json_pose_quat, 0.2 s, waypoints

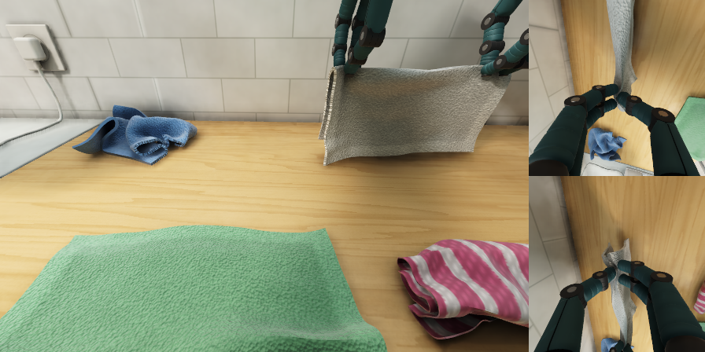R 539 -316 1028, 19 0 -98, -98 1 -19, 2, tips 0 -10 146, 12 9 147, -12 9 147. L 535 -116 1027, 19 6 -98, -98 1 -19, 0, tips 0 9 145, 12 -6 147, -12 -6 145. Base. Head 0 33. Camera 197 0 1063, 84 0 -54, 0 -100 0
{"right": {"position": [0.539, -0.316, 1.028], "rotation": [0.068, -0.702, 0.706, -0.069], "gripper": 0.002, "thumb": [0.000, -0.010, 0.146], "index": [0.012, 0.009, 0.147], "middle": [-0.012, 0.009, 0.147]}, "left": {"position": [0.535, -0.116, 1.027], "rotation": [0.090, -0.703, 0.704, -0.047], "gripper": 0.000, "thumb": [0.000, 0.009, 0.145], "index": [0.012, -0.006, 0.147], "middle": [-0.012, -0.006, 0.145]}, "base": [0.000, 0.000, 0.000], "head": [0.000, 0.576]}

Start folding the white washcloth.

{"right": {"position": [0.530, -0.320, 1.023], "rotation": [0.073, -0.701, 0.705, -0.074], "gripper": 0.000, "thumb": [0.000, 0.006, 0.139], "index": [0.012, -0.003, 0.142], "middle": [-0.012, -0.004, 0.142]}, "left": {"position": [0.528, -0.118, 1.024], "rotation": [0.097, -0.701, 0.705, -0.051], "thumb": [0.000, -0.002, 0.139], "index": [0.012, 0.006, 0.142], "middle": [-0.012, 0.001, 0.142]}}
